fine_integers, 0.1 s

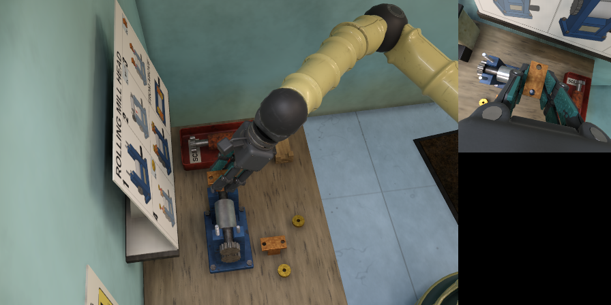R 693 -557 220, 48 -16 -86, -33 -94 -1, 30. Camera 898 -49 1143, -22 -51 -84, -89 45 -4
69264,-55735,21957,29106,-5024,7927,3048

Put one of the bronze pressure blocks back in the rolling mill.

69259,-55734,21208,29114,-5032,7949,2116
